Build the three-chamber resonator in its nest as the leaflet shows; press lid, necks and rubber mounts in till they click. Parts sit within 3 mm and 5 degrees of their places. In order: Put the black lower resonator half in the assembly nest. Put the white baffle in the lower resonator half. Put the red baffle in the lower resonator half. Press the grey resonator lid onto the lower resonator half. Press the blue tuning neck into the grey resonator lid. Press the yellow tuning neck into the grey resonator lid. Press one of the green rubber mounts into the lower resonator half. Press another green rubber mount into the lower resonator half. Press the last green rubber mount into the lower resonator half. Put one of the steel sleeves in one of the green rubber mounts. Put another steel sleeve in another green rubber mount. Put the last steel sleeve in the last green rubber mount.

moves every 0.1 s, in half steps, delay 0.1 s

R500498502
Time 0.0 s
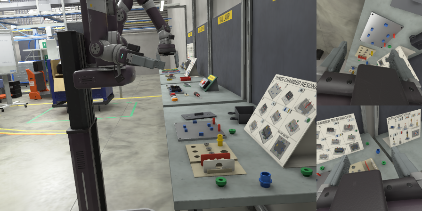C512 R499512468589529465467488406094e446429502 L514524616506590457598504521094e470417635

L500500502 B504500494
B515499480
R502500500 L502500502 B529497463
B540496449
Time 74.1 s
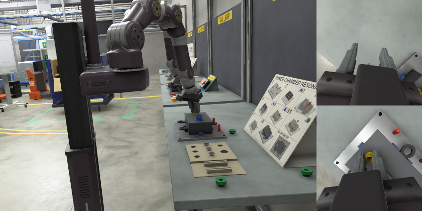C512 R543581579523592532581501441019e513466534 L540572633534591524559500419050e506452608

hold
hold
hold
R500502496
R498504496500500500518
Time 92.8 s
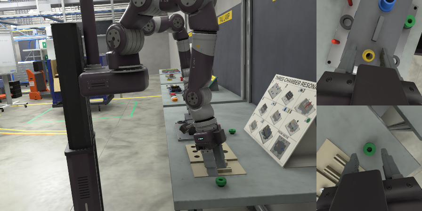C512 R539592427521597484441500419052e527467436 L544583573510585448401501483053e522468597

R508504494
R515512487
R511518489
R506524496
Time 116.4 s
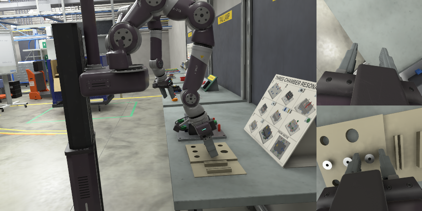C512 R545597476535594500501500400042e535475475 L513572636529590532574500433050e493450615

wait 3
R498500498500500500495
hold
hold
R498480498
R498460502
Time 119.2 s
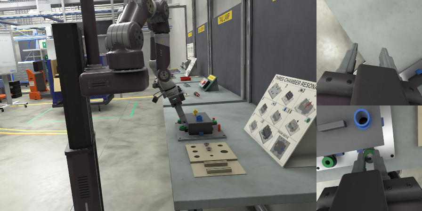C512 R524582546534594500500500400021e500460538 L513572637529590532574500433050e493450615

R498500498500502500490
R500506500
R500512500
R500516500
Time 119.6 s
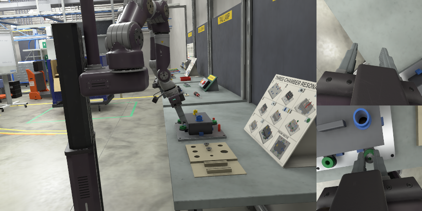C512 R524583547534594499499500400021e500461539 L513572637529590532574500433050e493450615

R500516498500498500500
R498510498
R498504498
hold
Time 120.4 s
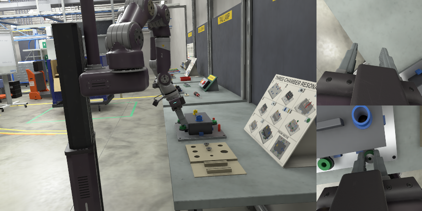C512 R524587547534594499500499400021e501465540 L513572637529590532574500433050e493450615

R498504498
hold
hold
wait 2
R500484498
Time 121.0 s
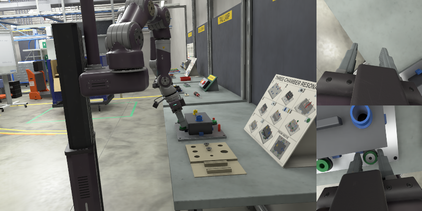C512 R524589547534594500500500400036e501466540 L513572637529590532574500433050e493450615

R500468492
R508464464500494500500
R519466433500486500500
R525476411500486500500
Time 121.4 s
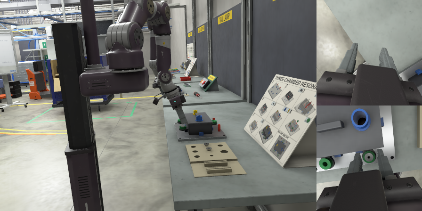C512 R525584544534594501501500400036e502461536 L513572637529590531574500433050e493450615

R527490398500490500500
R527498396500492500500
R527502398500494500500
R527508400
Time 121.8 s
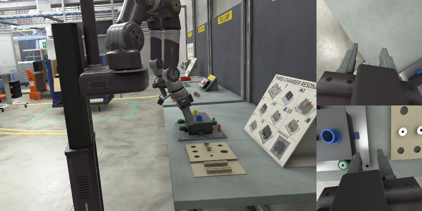C512 R531581524534594504511501401036e512458521 L513572636529590532574500433050e493450615

R527512398498498500500
R527518400
R525526405500498498500
R520536423500494498500
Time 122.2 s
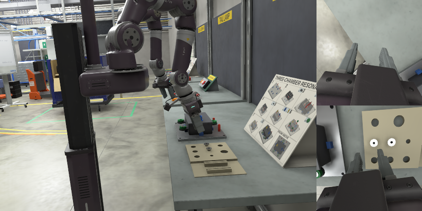C512 R538584502533594505513500401036e525461501 L513572637529590531574500433050e493450615

R513540445498492498500
R507526472
hold
R498500498500500500500
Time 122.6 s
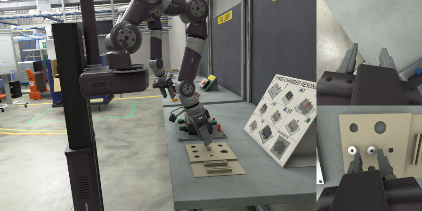C512 R542591490534594506518500402036e531468488 L513572636529590532574500433050e493450615

hold
hold
R506508494
R512514491
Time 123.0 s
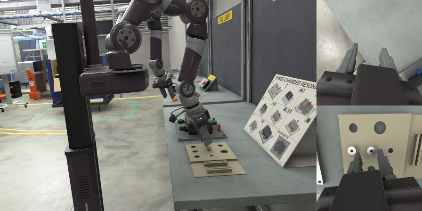C512 R542591490534594506518500402036e532469487 L513572637529590532574500433050e493450615

R512520495
R508522498
R506520500
R504516500
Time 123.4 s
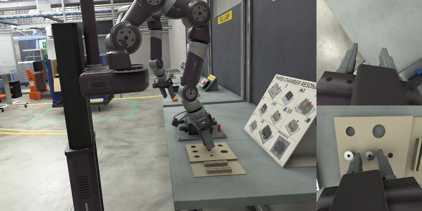C512 R544595489533594506518500402036e533473486 L513572637529590532574500433050e493450615

hold
hold
R498498498500500500482
hold
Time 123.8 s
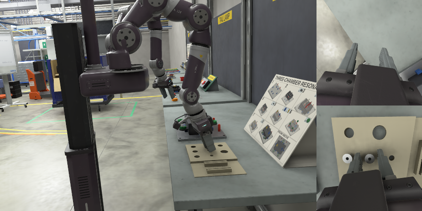C512 R545598489534594506518500402036e534475486 L513572637529590532574500433050e493450615

hold
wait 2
R498500500500500500495
hold
hold
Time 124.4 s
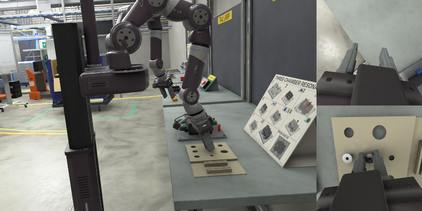C512 R545598489533594506518500402021e534475486 L513572637529590532574500433050e493450615

hold
R500480498
R500460502500502500500
R507450522500514500500
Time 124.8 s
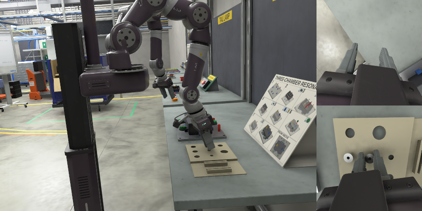C512 R545594490534594506517500401021e533471487 L513572637529590532574500433050e493450615

R514452545498528500500
R519456565498534500500
R524460577500536498500
R524466579500536498500
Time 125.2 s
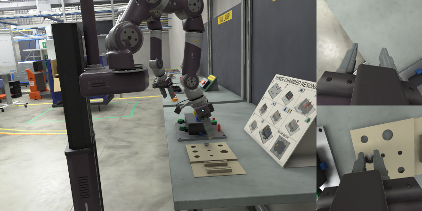C512 R548585501534594498497499400021e529463498 L513572637529590532574500433050e493450615

R522470579500534500500
R522472583500520500500
R525474589
R527478595502492500500
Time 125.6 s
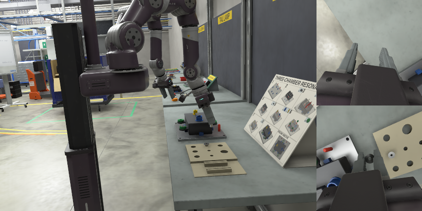C512 R553579519533594491478499403021e524457515 L513572637529590532574500433050e493450615

R529480599502484500500
R531484599502480500500
R529490601502482500500
R529502601502484500500
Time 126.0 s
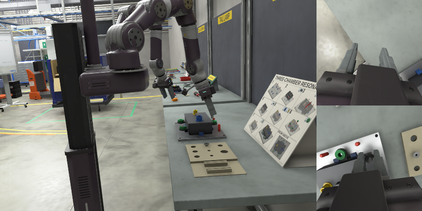C512 R559575541534594496489499401021e523456525 L513572637529590532574500433050e493450615

R529514595500484500500
R524530571502488500500
R514542543502494498500
R507530520
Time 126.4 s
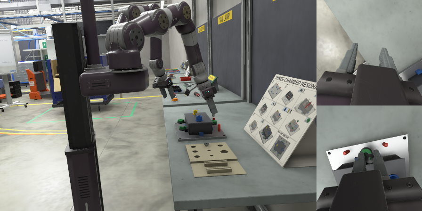C512 R564580560533594499498499400021e522464533 L513572637529590532574500433050e493450615

hold
hold
R500498494
R500500494500500500490
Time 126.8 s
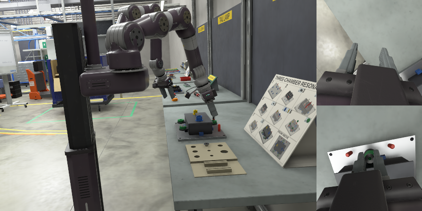C512 R564582561534594499499500400021e522469535 L513572637529590532574500433050e493450615

R498502496
R494504498
R494506498
R496508496
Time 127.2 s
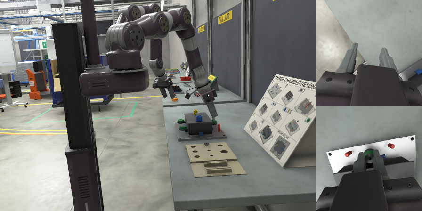C512 R564583561534594499499500400021e522469535 L513572637529590532574500433050e493450615

R498512496
R500512498
R500506498
hold
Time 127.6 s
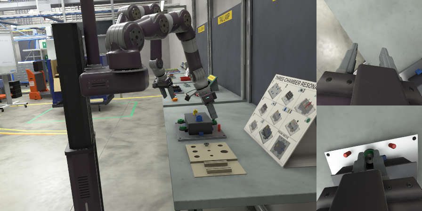C512 R564586561534594499499500400021e522471535 L513572637529590532574500433050e493450615

hold
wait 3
R498498494
hold
hold
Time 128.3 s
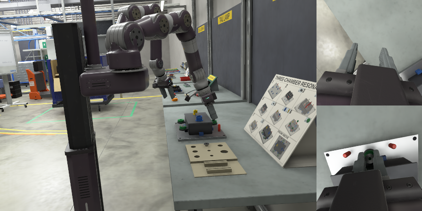C512 R564586561534594500499500400021e522472535 L513572637529590532574500433050e493450615

hold
R498506496
R498514496500500500516
R496512496
R498502498
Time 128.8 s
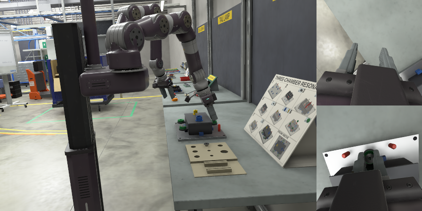C512 R564588561534594499499500400032e523473536 L513572637529590532574500433050e493450615

hold
hold
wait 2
R498484498
R498468496500498498500
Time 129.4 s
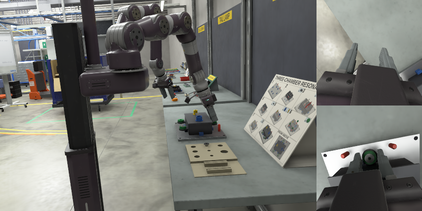C512 R564588561534594499499500400037e523473536 L513572637529590532574500433050e493450615

R493446480500494494500
R488432463499490490500
R481444437501486490500
R472468415501486490506
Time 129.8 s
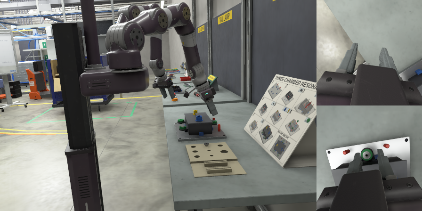C512 R563578558538592501503500400037e521463533 L513572637529590532574500433050e493450615

R465490406500486492500
R463506404500486496500
R461516404500486498500
R459522406500486500500
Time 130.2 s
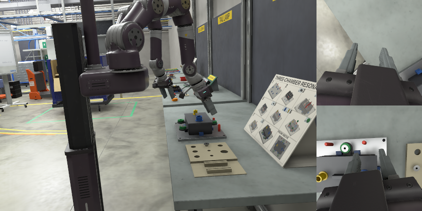C512 R557575539543590506514500401043e521456524 L513572637529590532574500433050e493450615

R461528408500486504500
R461532410498486508500
R459536410499486510500
R461540414499486510500
